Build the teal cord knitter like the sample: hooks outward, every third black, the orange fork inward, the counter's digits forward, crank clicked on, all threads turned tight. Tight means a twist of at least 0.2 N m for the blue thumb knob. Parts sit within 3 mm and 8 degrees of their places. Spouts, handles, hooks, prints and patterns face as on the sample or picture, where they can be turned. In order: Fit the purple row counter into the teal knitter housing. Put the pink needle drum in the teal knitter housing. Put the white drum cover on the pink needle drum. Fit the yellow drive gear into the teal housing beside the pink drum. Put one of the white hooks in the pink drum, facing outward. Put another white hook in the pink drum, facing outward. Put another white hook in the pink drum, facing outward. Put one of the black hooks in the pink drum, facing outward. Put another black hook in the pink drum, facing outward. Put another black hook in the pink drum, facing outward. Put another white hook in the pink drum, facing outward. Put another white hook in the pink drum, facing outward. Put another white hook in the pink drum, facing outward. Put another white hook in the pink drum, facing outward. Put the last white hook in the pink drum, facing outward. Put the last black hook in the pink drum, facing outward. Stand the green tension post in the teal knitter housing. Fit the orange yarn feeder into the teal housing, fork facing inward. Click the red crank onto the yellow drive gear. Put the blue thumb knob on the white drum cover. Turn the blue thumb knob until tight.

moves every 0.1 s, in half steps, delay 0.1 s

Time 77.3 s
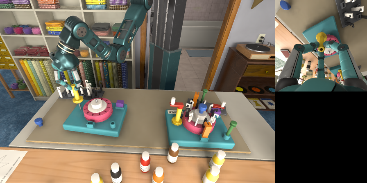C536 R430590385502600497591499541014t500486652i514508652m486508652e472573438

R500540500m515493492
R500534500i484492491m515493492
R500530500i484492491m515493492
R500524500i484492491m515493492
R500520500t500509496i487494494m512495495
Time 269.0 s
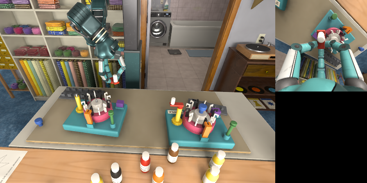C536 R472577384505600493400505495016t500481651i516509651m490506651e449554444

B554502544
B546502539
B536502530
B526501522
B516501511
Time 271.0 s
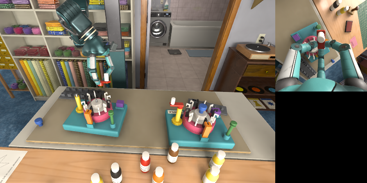C536 R462573371506589455413482454016t500481651i516509651m490506651e431554443

R493464438434440529500
R499464450440440533500
R502466462448444533500
R505472474456450532500
R505478482464456530500i480488487m512492493
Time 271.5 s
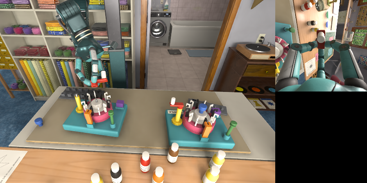C536 R461563357519559421453435440016t500481651i516509651m490506651e430556444

R506484490473462527500
R506488494477466523500
R506492498481470521500
R506494500483472521500
R506494502483472521500
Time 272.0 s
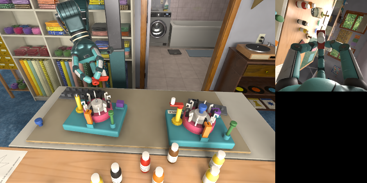C536 R463560354533546418488415448016t500481651i516509651m490506651e430557444

R506496502485472521500
R506496504485474521500
R506498504487474521500
R506500506487472521500t500516492m511492493
R504502508487470523500
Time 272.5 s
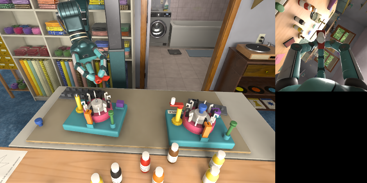C536 R465559355545543422517410460016t500481651i516509651m490506651e430558445

R501506510487468525500
R501508514489466529500
R499512518488460533500
R497518522486454539500t500517491i479488486m513491492
R489526527486446549500t500519490i476486484m515490490
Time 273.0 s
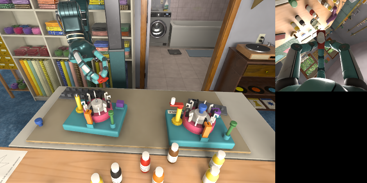C536 R466561359557548434550415482015t500481651i516509651m490506651e430559445

R482534535487438557500t500521489i474485482m518488488
R472540541493434562500t500522488i473484481m519488487
R462544544497434564500i473484480m519488487
R448546545501434564500m518488487
R438546547505436566500
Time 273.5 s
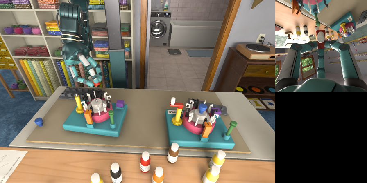C536 R459572370555575462584452527015t500481651i516509651m491505651e430561447

R427546548511438567500
R421544548515440567500t500522487m518488487
R420540542517446561500m518488487
R426538536517454553500m518488487
R443538527514466541500m518488488
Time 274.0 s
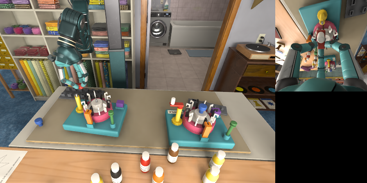C536 R438584382516598492573493568015t500482651i516509651m491505651e429565449

R463540518511478527500m518488488
R484534509505490514500t500516491i479488486m511492493
R494526504t500515492i480489487m510493494
R500514502m510493494
Ri480489488m510492494
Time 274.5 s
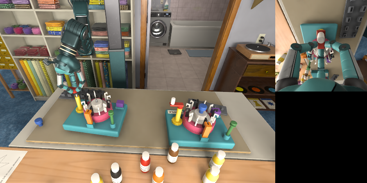C536 R430592385499600500564501577015t500481651i516509651m491505651e429570453

Rm510492494
Rm511492493
Rm511492493
Rm511492493
Rm511492493
R500502498m511492493
R502502498500498502500m511492493
R502504500500498504500m511492493
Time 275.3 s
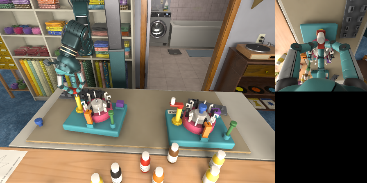C536 R431593385500600500564500577015t500481651i516509651m490505651e429571453

R502506500m511492493
R500510500m511492493
R500510500m511492493
R500508500m511492493
Rt500517492i479488487m512491493
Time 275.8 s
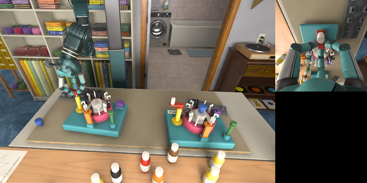C536 R431594385498600499563502577015t500481651i516509651m491505651e429571454

R500504500502500500500t500519490i476486484m514490490
Rt500521489i474485482m517488488
Rt500522488i473484481m518488487
Rt500525485i469482476m522485483
R500510502t500529482i465480471m526483479
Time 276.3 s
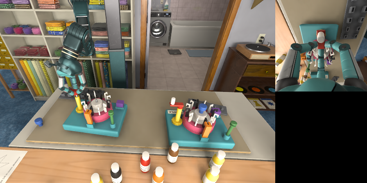C536 R431595385498600500563501577015t500482651i516509651m491505651e429571454

R500516500t500529481i464480470m527483478
R500520500m526483478
R500526502m526483479
R500532500m526484480
R500536500t500527484i466480473m531482472
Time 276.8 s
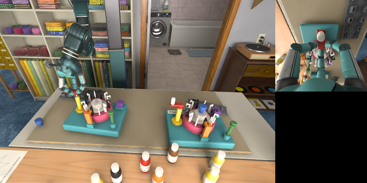C536 R431595385498600499563502577013t500482650i516509650m492504650e429571454

hold
R500536500
Rm527484475
hold
hold
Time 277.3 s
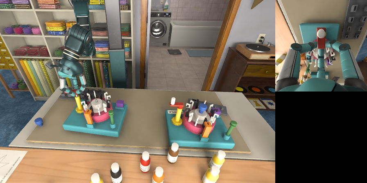C536 R432596385498600498563503577010t500482650i516509650m496502646e429572455

R494528502
R494526502
hold
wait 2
R496520500
R498514500
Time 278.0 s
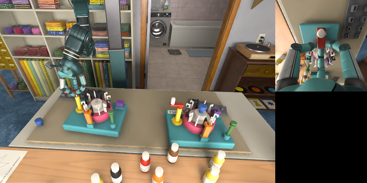C536 R432596385498600498563503577010t500482650i516509650m496502646e429572455

R500508500
R500502500t500521488i473484481m520488484
R500502500t500508497i490494496m507496496
Rt500499500i500500501m499500500
Rt500499500i501500500m498501501
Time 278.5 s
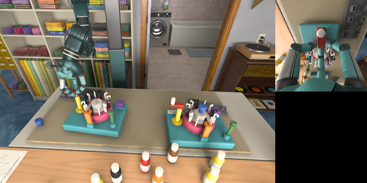C536 R432596385498600500563501577010t500482650i516509651m497502646e429571454

Rt500499499i501500499m498501500
Rm498501500
Rt500500499i500500499
hold
R500498500
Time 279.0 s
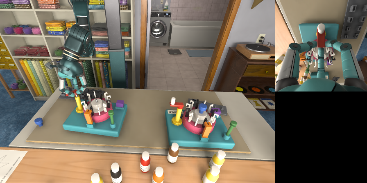C536 R432596385498600500563501577016t500479650i518511651m494503646e429571454

hold
hold
hold
R500486500
R500472500
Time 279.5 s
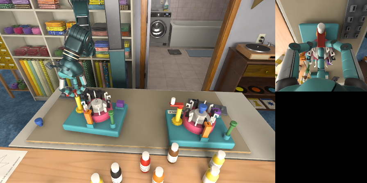C536 R432596385498600500563501577016t500479650i519511651m494504646e429571454

R500458500
R498458502500502500500
R494480504500508498500
R490508503500514496500t500495502i503502501m493504506
R490522503i503502502m494503506
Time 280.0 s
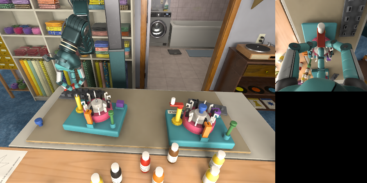C536 R431588385498600500565501576016t500479650i519511651m494504646e430568451

R496520502m496502505
R500512502t500498501i502501501m501499502
Rm504498500
Rm505497500
Rm505497500
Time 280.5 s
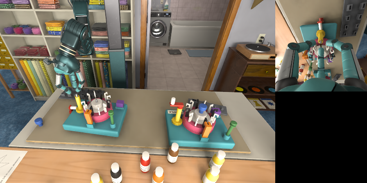C536 R430592386500600500568500573026t500474652i522513652m490506653e429570453

Rm504497500
Rt500504499i495497498m505497497
Rt500513495i484491493m514492490
Rt500505500i496498500m501499500
Rt500502501i500500502
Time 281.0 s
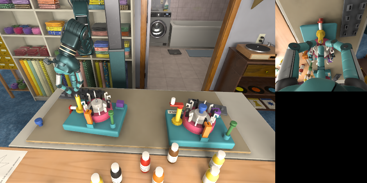C536 R430592386500600500568500573012t500478651i517510650m499501650e429570453

R500500500t500499503i502501503
Rt500503501i498499501
Rt500504501
Rt500505500i496498500
Rt500505500i496498500
